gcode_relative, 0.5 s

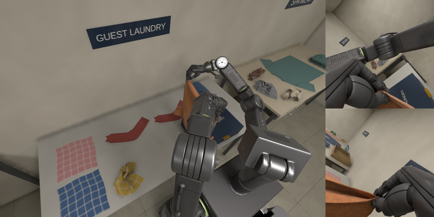R 616 -189 547, 21 45 -87, 37 78 50, 0, tips 15 39 103, 19 46 107, 4 36 104, -11 38 102, -24 40 91. L 337 -181 546, 2 -26 -97, -8 96 -26, 0, tips 12 -33 104, 19 -41 105, 3 -40 105, -11 -38 102, -23 -40 92. Base. Camera 86 314 1116, 54 -34 -77, -49 -87 5

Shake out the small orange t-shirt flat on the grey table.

T1 G91 G1 X-0.4 Y1.5 Z0.0
